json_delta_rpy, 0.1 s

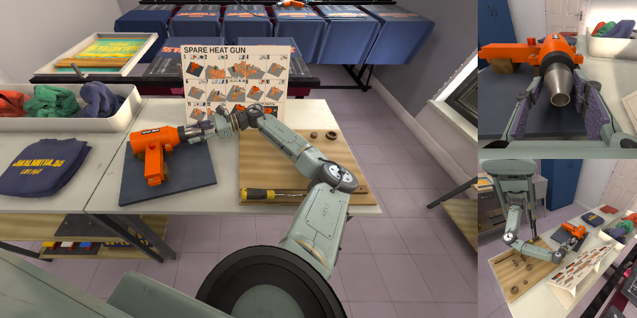R 656 365 54, -54 82 -17, 83 55 1, 48. Base. Head 20 50. Camera 228 26 532, 60 22 -77, 34 -94 0

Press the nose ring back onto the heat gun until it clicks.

{"arm": {"position": {"x": -2.2, "y": 2.8, "z": -0.2}}, "base": {"forward": 0.1, "left": -0.2, "turn_left": -0.1}}
